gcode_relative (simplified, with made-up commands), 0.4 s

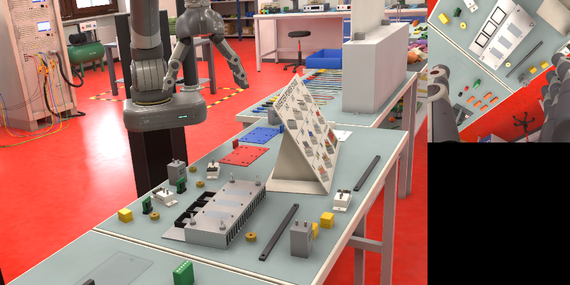R 609 119 370, 0 0 -100, 0 100 0, 152, tips 0 -92 176, 30 90 178, 0 90 178, -30 90 178. Base. Camera 1701 -32 606, -93 14 -34, 17 98 -8

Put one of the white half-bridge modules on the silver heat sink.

M100 (base) 0.0 0.0 10.3
